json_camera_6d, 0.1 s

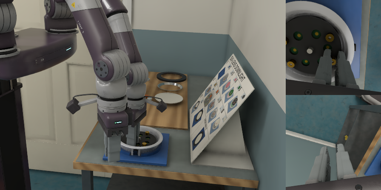R -75 144 777, -3 93 36, -36 -35 87, 17. L -32 146 1018, -4 93 37, -40 33 -86, 13. Base. Camera 553, 4 -93 -36
{"right": {"position": [-0.075, 0.144, 0.777], "rotation": [-0.933, 0.103, -0.344, -0.358, -0.346, 0.868], "gripper": 0.017}, "left": {"position": [-0.032, 0.146, 1.018], "rotation": [0.916, 0.182, -0.357, -0.399, 0.326, -0.857], "gripper": 0.013}, "base": [0.000, 0.000, 0.000]}

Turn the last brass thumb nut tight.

{"right": {"position": [-0.075, 0.144, 0.776], "rotation": [-0.933, 0.103, -0.344, -0.358, -0.346, 0.868], "gripper": 0.017}, "left": {"position": [-0.032, 0.145, 1.018], "rotation": [0.916, 0.177, -0.359, -0.399, 0.322, -0.859], "gripper": 0.023}, "base": [0.000, 0.000, 0.000]}
